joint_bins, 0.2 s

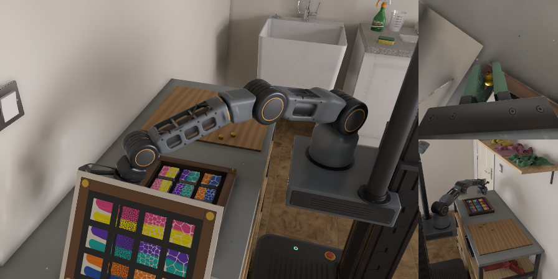R joints -41 66 40 -1 46 1, 604 470 77, 35 29 -89, 65 -76 0, 17. Torso joints 489. Base. Camera 221 1071 737, 19 -82 -54, -97 -25 4

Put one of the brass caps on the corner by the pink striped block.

128 129 126 128 129 129 0 128 128 128 128
